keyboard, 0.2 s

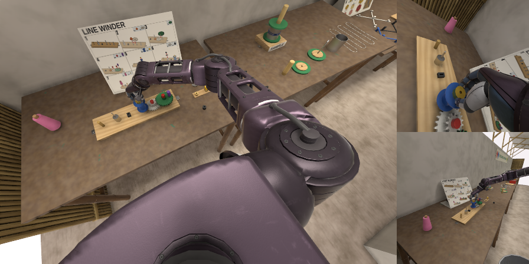R -279 535 404, 0 100 0, -94 0 34, 18, tips 12 27 104, 21 60 105, 4 56 105, -8 34 49, -18 33 45. Base. Head -30 66. Camera 629, 0 91 41, 100 0 0

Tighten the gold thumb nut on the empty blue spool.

> e7 x16 ring 0 1 -1
